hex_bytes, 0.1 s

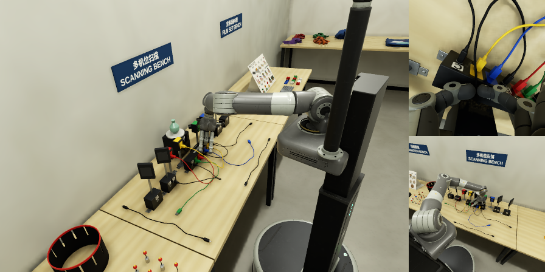R -67 882 1353, -21 98 -4, 0 -4 -100, 2, tips 0 -15 157, 30 121 160, 0 10 160, -30 124 157. Base. Camera 956, -4 52 85, 100 8 0

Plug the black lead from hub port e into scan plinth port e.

80280A7F9800800800FFF80080C7FD8008008008007EC7FE800800800800800800
